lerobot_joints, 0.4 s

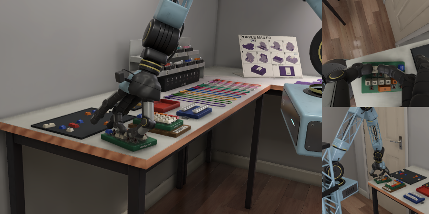R joints 23 28 19 134 57 12 -30, 576 26 35, 24 29 -93, 83 -55 4, 10, tips 0 -18 157, 30 110 168, 0 15 161, -30 110 169. Torso joints 454. Camera 286 900 340, 21 -95 -24, -97 -23 4
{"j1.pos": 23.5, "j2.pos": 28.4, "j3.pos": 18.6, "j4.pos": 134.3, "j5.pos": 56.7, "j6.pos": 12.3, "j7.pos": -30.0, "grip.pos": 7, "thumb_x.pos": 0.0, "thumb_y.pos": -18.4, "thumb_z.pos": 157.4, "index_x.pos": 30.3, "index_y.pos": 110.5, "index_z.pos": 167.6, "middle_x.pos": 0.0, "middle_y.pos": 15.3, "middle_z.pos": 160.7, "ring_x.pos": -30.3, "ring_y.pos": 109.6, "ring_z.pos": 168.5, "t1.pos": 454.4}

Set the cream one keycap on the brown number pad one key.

{"j1.pos": 23.4, "j2.pos": 28.0, "j3.pos": 18.1, "j4.pos": 134.4, "j5.pos": 56.3, "j6.pos": 12.8, "j7.pos": -29.8, "grip.pos": 0, "thumb_x.pos": 0.0, "thumb_y.pos": -15.9, "thumb_z.pos": 156.0, "index_x.pos": 30.3, "index_y.pos": 111.0, "index_z.pos": 167.1, "middle_x.pos": 0.0, "middle_y.pos": 11.4, "middle_z.pos": 158.8, "ring_x.pos": -30.3, "ring_y.pos": 110.0, "ring_z.pos": 168.1, "t1.pos": 454.4}
